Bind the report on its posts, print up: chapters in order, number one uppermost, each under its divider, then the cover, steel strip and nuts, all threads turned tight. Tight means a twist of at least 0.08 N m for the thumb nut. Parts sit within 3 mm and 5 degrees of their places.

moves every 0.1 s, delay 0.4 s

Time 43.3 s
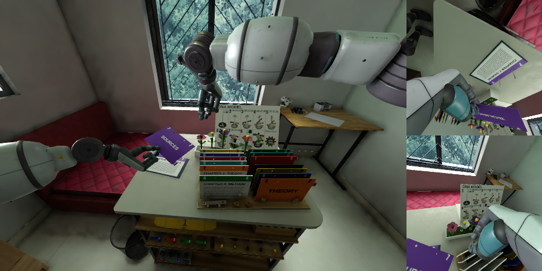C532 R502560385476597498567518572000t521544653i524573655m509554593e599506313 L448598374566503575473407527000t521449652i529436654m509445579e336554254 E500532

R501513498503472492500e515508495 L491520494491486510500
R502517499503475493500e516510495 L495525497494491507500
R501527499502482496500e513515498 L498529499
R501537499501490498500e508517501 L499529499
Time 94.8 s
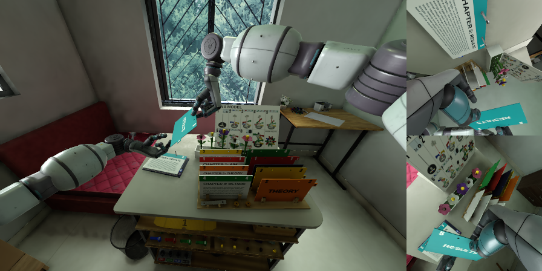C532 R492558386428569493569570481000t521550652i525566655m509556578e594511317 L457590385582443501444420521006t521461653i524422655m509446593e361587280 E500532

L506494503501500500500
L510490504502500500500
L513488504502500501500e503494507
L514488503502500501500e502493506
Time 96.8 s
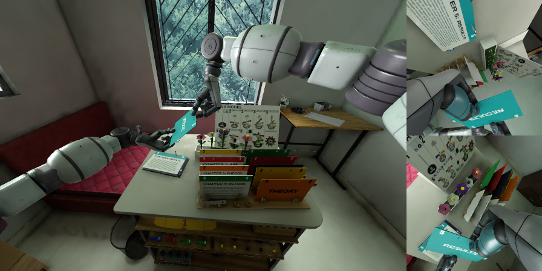C532 R492558386428569493569570481000t521548653i525567655m509556578e594511317 L466581387583444499445419518000t521451653i525434655m509446591e363584284 E500532

Ri500502500 Lm500500496
Ri499502500m500499504
R501499500t500499500m500500507 Lm500500496
R504496500i499502500m500497507
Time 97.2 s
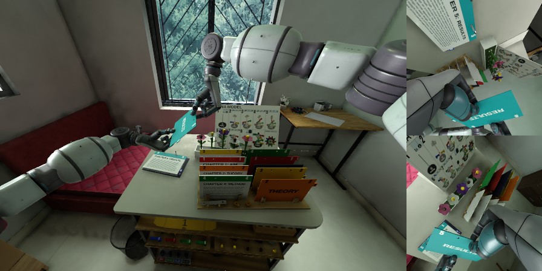C532 R492558386428569493569570481000t521546653i525569655m509556578e594511317 L466581387583444499445419518000t521450653i525435655m509446586e363584284 E500532

R507493501500499500500m500499507
R512489501501497500500t500499500m500501505 L497501498498497502500m500498498
R516487502502495499500m500502505 L494504495496493505500
R514491501504488498500m500500503 L489507490493487508500
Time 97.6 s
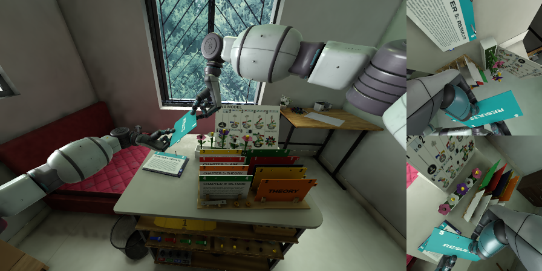C532 R493558386428569493569570481000t521544653i524572655m509555584e594511317 L466581387583444499445419518000t521450653i525435655m509446581e363584284 E500532

R508497500506481497500m500500503 L485510486490483511500
R504504500508475496500 L481512484488481514500
R501507500510471495500e498497500 L481512485487479515500
R501509500510470495500e499496499 L483512485487479515500
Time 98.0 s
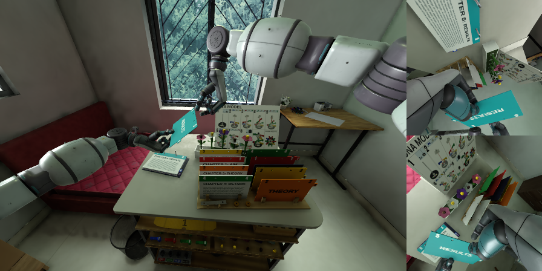C532 R498553387429570490571570488000t521543653i524573655m509555591e597510315 L464583386585448508448417518000t521450653i525435655m509444578e359582281 E500532

R501508500510471495500 L484511485487479514500
R501509499510474495500 L485510487488481513500
R500507499511476495500 L487509488489483513500
R500506499511478495500 L488509489489483512500
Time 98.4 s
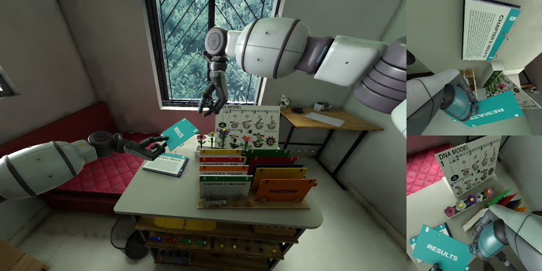C532 R501556386441576473572564525000t521543653i524573655m509555593e597510316 L457589381586470542460411519000t521450653i525435655m509444578e345571265 E500532

R500505498512480494500e506495496 L489509490490483511500
R500505498513480494500e509494494 L489509490489484511500
R500506497514479493500e510495494 L488509490488483512500
R500507496515478493500e514498493 L488510490488481513500
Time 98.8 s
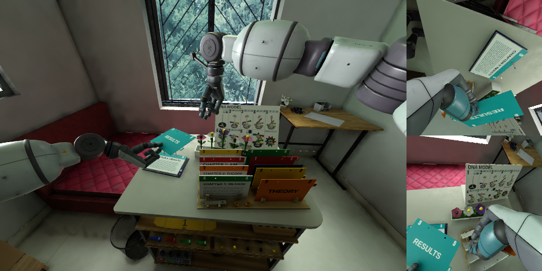C532 R502559385460585466560552561000t521543653i524573655m509555593e597510315 L450595376574495568471407524000t521450653i525435655m509444578e337556256 E500532

R500507496516477493500e515497492 L489513491489481513500
R501508496517476492500 L490518492490483512500
R501512496516478493500 L492522495492487509500
R501519497513481494500 L495528497495493505500e506504512
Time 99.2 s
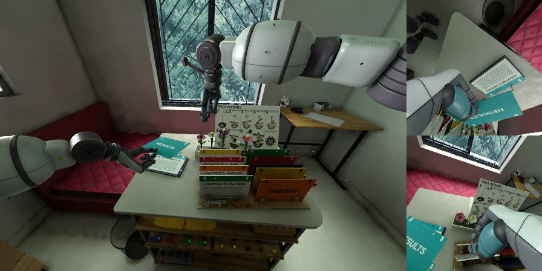C532 R502562385480594474540532586000t521543653i524573655m509555593e600508313 L444600372553517583479408532000t521450653i525435655m509444578e336548255 E500532

R500530498509487496500 L498530499497497502500e504505508
R500540499504494498500 L499527500
R500542500501498500500 L500520500
R500538500501499500500e501517504 L500511500
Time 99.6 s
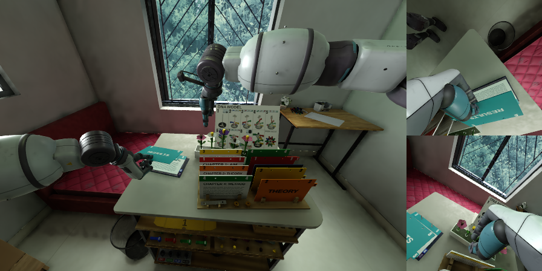C532 R503567384496600494510506599000t521543653i524573655m509555593e607508310 L439609369531534589485409540000t521450653i525435655m509444578e338547260 E500532

R500526500e501509502 L500504500
R500513499
R500505499
hold
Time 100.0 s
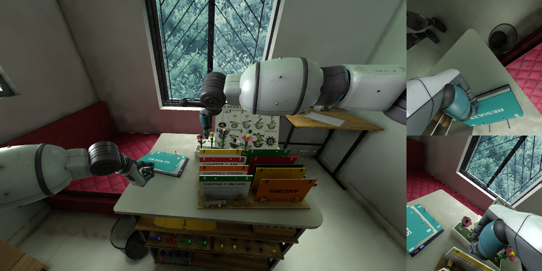C532 R504584383500600500500500600000t521543653i524573655m509555593e610515310 L439619369529536589485410541000t521450653i525435655m509444578e339550262 E500532

hold
hold
hold
hold
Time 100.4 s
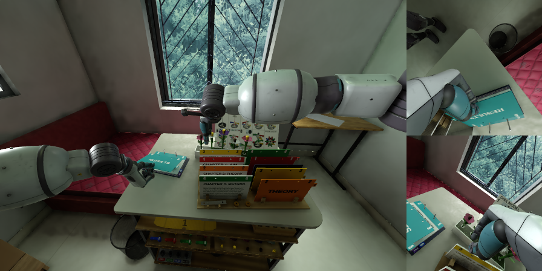C532 R504590384500600500500500600000t521543653i524573655m509555593e610519312 L439620369529536589485410541000t521450653i525435655m509444578e340550262 E500532

hold
R503500492500502500500t501499500i500502500 L501495504501500500500
R508501482501503500500 L503491509
R515502468502506500500t500499500i500501500e518497489 L506487515501500500500
R520503456503508500500e520494486 L507487519502500500500t505479492
R522502449503509499500e522496485 L507493522
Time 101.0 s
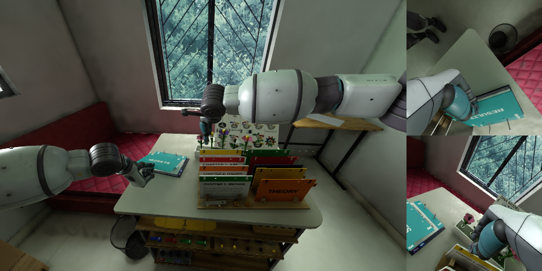C532 R504590382500600500501500600001t521543653i524573655m509555593e611519311 L439619370529535589485410541000t521450653i525435655m509444578e340550262 E500532

R523503446503510499500e520499486 L506501521
R523504447503510499500e518500487 L504506515
R522505450502509499500e513499489 L502508508
R518509459501508499500e509500493 L500510502
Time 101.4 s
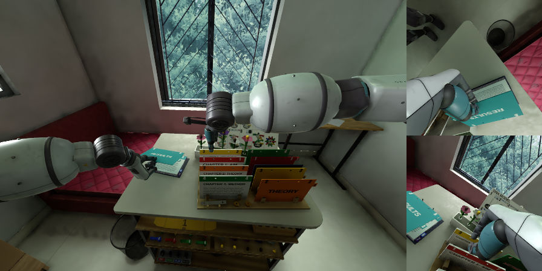C532 R511590368500600504510496599002t521542653i524574655m509555593e617517307 L441614377529534589485409539000t521450653i525435655m509444578e341549266 E500532

R513511471501506499500 L500509500
R507512484 L500511500
R502509494 L501510502
R500505499499501499500 L500508501
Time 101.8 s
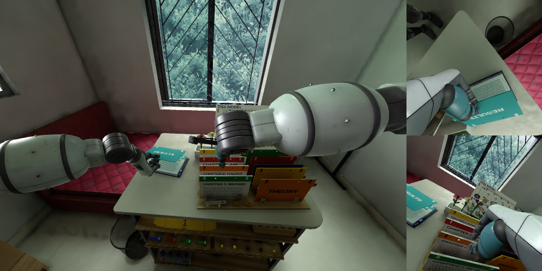C532 R520592346501600510524490597002t521542653i524574655m509555593e626518301 L443617382529534590485409539000t522450653i525435655m509444578e345551272 E500532

R500502500 L500504500
L500501500
L500500500
hold
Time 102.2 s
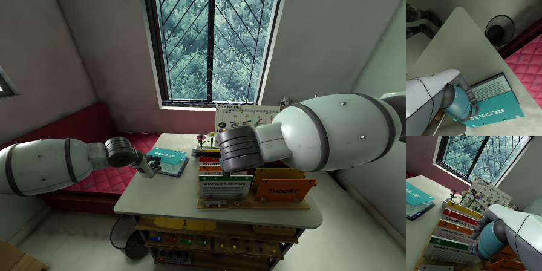C532 R523596340502599510528490596002t521542653i524574655m509555593e627520300 L443621382529534590485409539000t522450653i525435655m509444578e345552272 E500532

hold
hold
R500503501 L500502500
R500507501 L500506500
R500511501 L500510500
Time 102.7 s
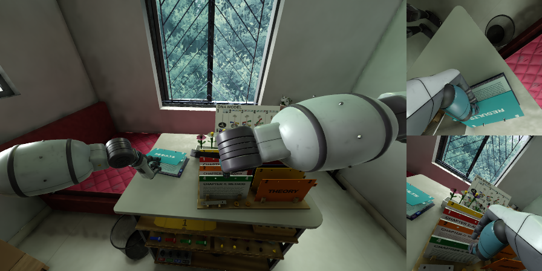C532 R523597340503599510528490595002t521542653i524574655m509555593e627520300 L443622383529534590485409539000t522450653i525435655m509444578e345553272 E500532

R499513501500499500500 L500511500
R499512501 L500509499e501499502
R500509500e498502502 L500506499e501499502
R500504500 L500502500
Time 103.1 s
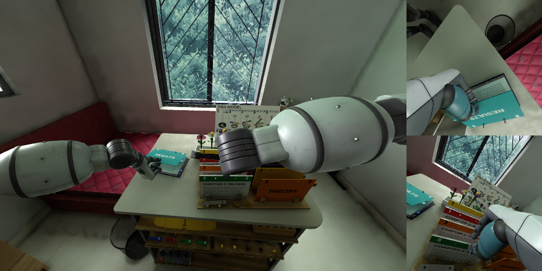C532 R523599340503599510528490595002t521542653i524574655m509555593e627521301 L443624383529534590485409539000t522450653i525435655m509444578e346553273 E500532

R500501500t500501500i500499500 Lt503484494i503516494
Rt500505500i500496500 Lt501494498i501505498
Lt500501500i499500500
Rt500504500i501496500 Li499500500
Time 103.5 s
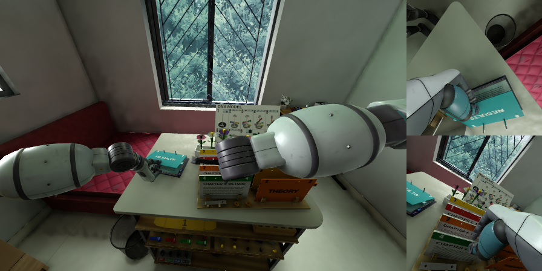C532 R523603340503599510527490596002t521542653i524574655m509555593e626523302 L443627382529534590485409539000t522450653i525435655m509444578e346554273 E500532

Rt500504500i501496500 Lt500501500i500500499
Rt500499500i501496500 Li500500499
Ri500496500 Lt501502500i500497500
Rt500504499i500497499m500500499 Lt501506500i499493500m500501504
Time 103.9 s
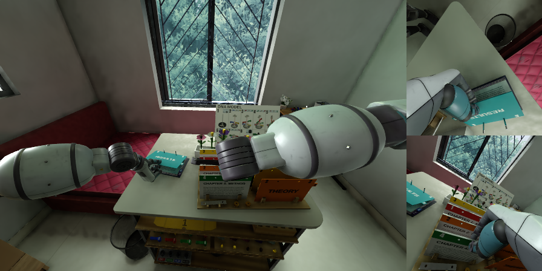C532 R523603340503599510527490596000t521546653i524571655m509555593e626523302 L443627383529534590485409539000t521452653i525433655m509444578e346554273 E500532

Rt501512497i501493497m500500496 Li499493500m500504506
Rt502517495i502488495 Lt499503500i499496500m500501505
R500499500t502515495i502487495m500500496 Lm500502506
R500495500t502515495i502486495m500500496 L500500498498500500500m500499508
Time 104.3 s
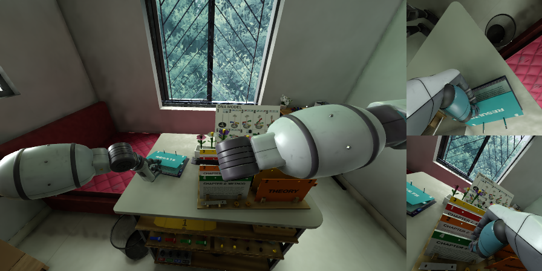C532 R523603340503599510527490596000t521545653i525567655m509555593e626523302 L443627383529534590485409539000t522454653i525431655m509444579e346554273 E500532

R500490500m500500496 L499500496496500501500i500501500
R500479500m500500496 L499500494494500502500m500499504
R500468500m500500496e501483494 L498501492491500503500
R500457500e502475491 L497501490490500503500
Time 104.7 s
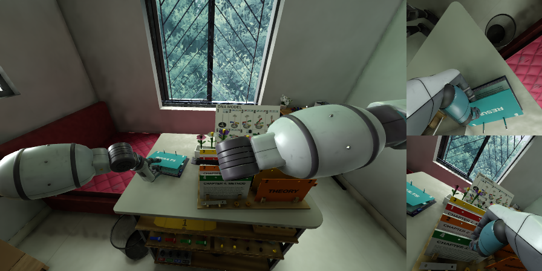C532 R523603340503599510527490596000t521549653i525567655m509555588e626523302 L443627382529534589485409539002t521458653i524425655m509447587e346554273 E500532

R500450500m500500496e503473489 L497501490490500503500t501502500i500498500
R500445499e503471487 L498501491491500502500t501503500i500497500
R500442500e502471487 L499497495493500502500
R498445502499502501500e498474490 L499491497
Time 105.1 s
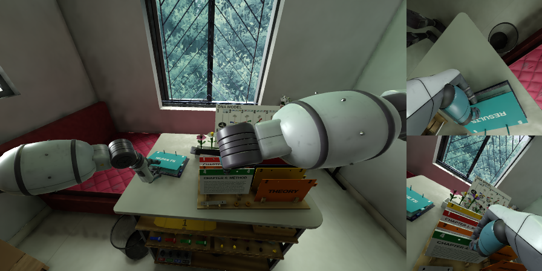C532 R523592340503599510527490596000t521549653i525567655m509555583e627519300 L442628379528544585488413549002t521458653i524426655m509446592e347553274 E500532

R496452506497505503500t503514495m500501499e496476493 L500482499t500501500
R493467512494509505500e490486502 L500474500500501498500
R490480519492514508500e485495510 L501468502503504495500
R487494525490519511500e481500515 L503473504507509490500
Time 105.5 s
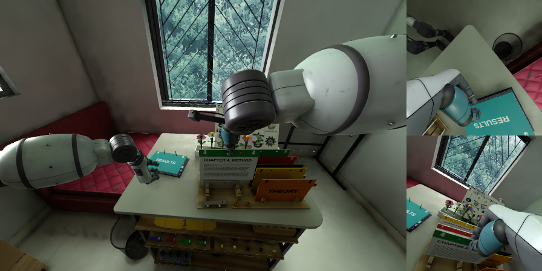C532 R523568340503599510528490596000t521549653i525567655m509555580e629507295 L441628376526555580491419558006t522461653i524423655m509446592e348550276 E500532

R485500528488521512500 L504479505511513484500
R484503528488521512500 L505484505513516481500
R485502527489521511500 L505487506515518480500
R487502524490520511500 L505489507515517480500
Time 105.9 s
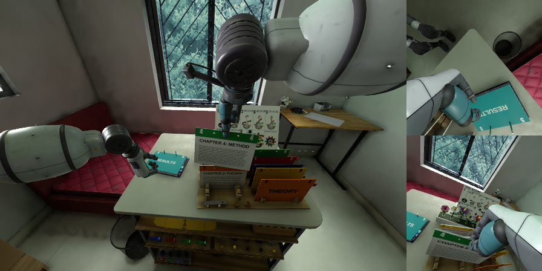C532 R519555346493600501544502590000t521549653i525567655m509556579e625500295 L442616376533551580489418556006t522461653i524423655m509446592e346547274 E500532

R488503523490518511500e485506512 L505490507514516481500
R489503522490517510500e487508511 L506490507514516483500
R488502522491518510500e485509512 L507490507515516483500
R487504522490519511500e486512512 L507491508515517483500
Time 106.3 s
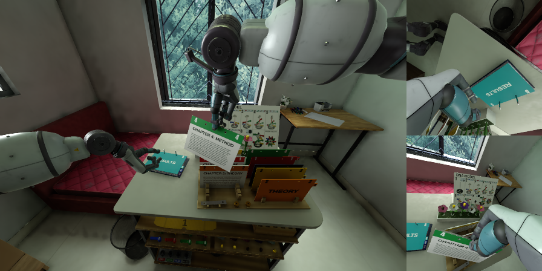C532 R512556357474596488567527569000t521549653i525567655m509556579e616503303 L446608378562523575478413544006t522461653i524423655m509446592e340551263 E500532

R486502523489520512500e487512511 L508489509516519483500
R486504525488521513500e486514512 L510487510518520483500
R485504526488521513500 L511486511519521483500
R486504525488521513500 L511487512518521483500
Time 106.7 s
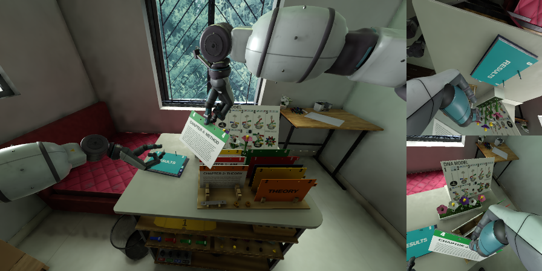C532 R505557367455588484577547543000t521549653i525567655m509556579e610507308 L449602380580491559465413534006t522461653i524423655m509446592e340560260 E500532

R487504523490520512500 L511489510516519485500
R488503519491518510500 L510490508513515487500
R492501512494512507500 L507494504508510491500
R495500506497506504500 L504497502504505496500
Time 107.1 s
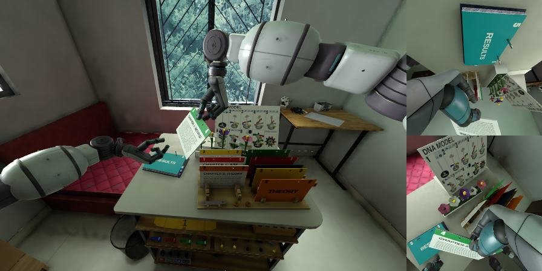C532 R498558378435574486574567507000t521549653i525567655m509556579e603513314 L454594383587460527453415524006t522461653i524423655m509446592e347575268 E500532

R498500502499503502500
L500499499501500499500
hold
hold
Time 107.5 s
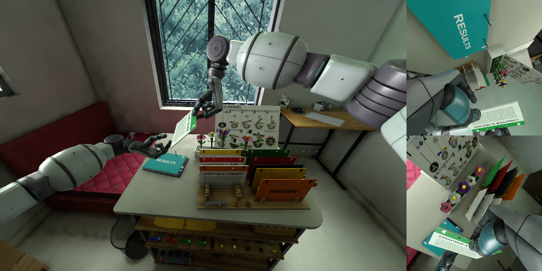C532 R493559386423564494564575483000t521549653i525567655m509556579e599519316 L457590385583444502445419522006t522461653i524423655m509446592e360586279 E500532

hold
L504498501500501500500
R500499499499500501500 L508496502500502499500
L512492503500502499500
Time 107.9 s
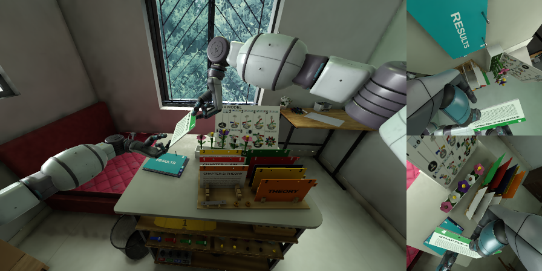C532 R492559386423563495563575482000t521549653i525567655m509556579e599520317 L457590385582443501444420521006t522461653i524423655m509446592e361586280 E500532

R500500501500500500500 L515490503500502499500
L515488502500502499500e505496509
L513489500
L509491500
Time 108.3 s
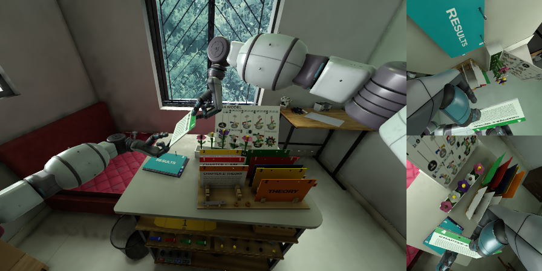C532 R492559386422563495562576481000t521549653i525567655m509556579e599520317 L459589386582442500444420522006t522461653i524423655m509446592e362587282 E500532

L506494500t500499500i500502500
L503497500t500495500i500505500
hold
Lt500496500i501506500
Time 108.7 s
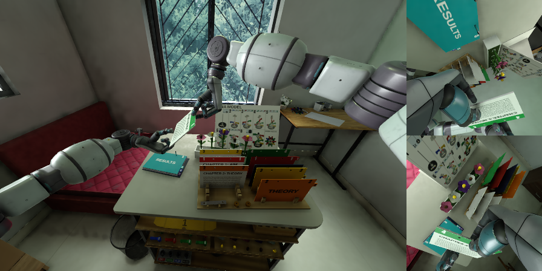C532 R492558386423563495563576481000t521549653i525567655m509556579e599520317 L465583386581441498443421523006t522461653i524423655m509446592e364585285 E500532

Lt500496500i501506500
Lt500496500i501506500
Lt499496500i500505500
Lt499500500i500502500
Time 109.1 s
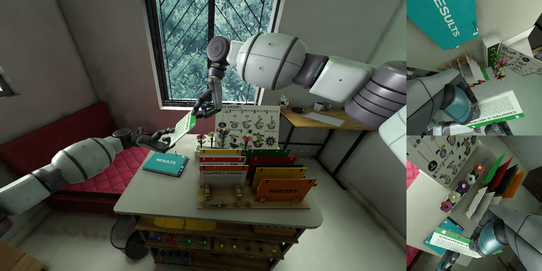C532 R492558386423563495563576481000t521549653i525567655m509556579e599520317 L467582386581442498443421523000t522457653i524427655m509446592e364585285 E500532

Lt501493498i502509497m500500499
Lt502484494i503517493m500500496
Rt502510497i502489496 Lt503478491i504522490
Rt501504499i501496499 Lm500500496
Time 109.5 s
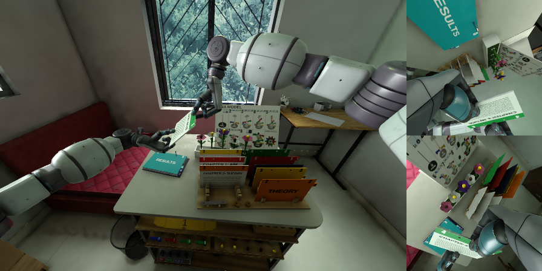C532 R492558386423563495563576481000t521549653i525567655m509556579e599520317 L467582386581442498443421523000t521454653i525432656m509446592e364585285 E500532

Rt500499500i500501500 Lt503479492m500500496
Li504521491m500500496
Ri500501500 Lm500500496
Rt500499500
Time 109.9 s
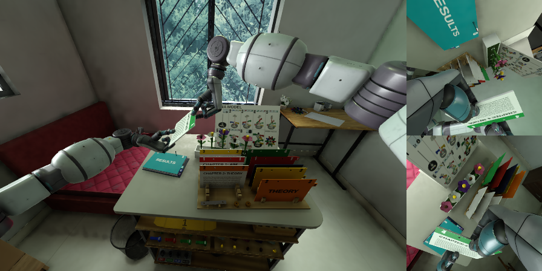C532 R492558386423563495563576481000t521549653i525567655m509556579e599520317 L467582386581442498443421523000t521453652i525435655m509446589e364585285 E500532

Rt500497500i499503500 Lm500500496
Ri499503499
hold
Lm500499498
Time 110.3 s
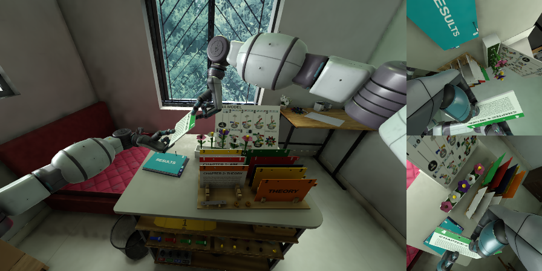C532 R492558386422563495563576481000t521547653i525570655m509556579e599520317 L467582386581442498444421523000t521453652i525435655m509446583e364585285 E500532

R501500500
R504497500e502494498
R508494500i500499501
R514489500501498499500 L497501497498497502500
R517488501503496497500i500499500m500500501 L494503495496493505500
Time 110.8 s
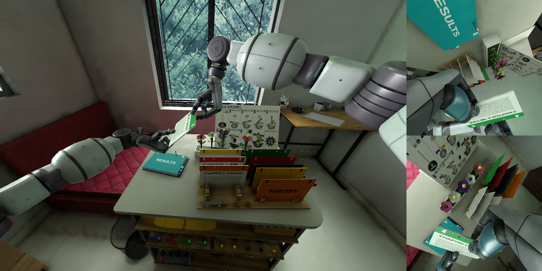C532 R492558386422563495563576481000t521544653i524573654m509556579e599520317 L467582386581442498444421523000t521453652i525435655m509445580e364585285 E500532

R513490500507491493500m500500502 L488506491493487508500
R508495499511485489500t500499500i500501500m500499508 L484509487491483511500
R502501498514481487500m500499505 L481511485490480513500
R499504499516479485500m500499508 L482511485489479514500
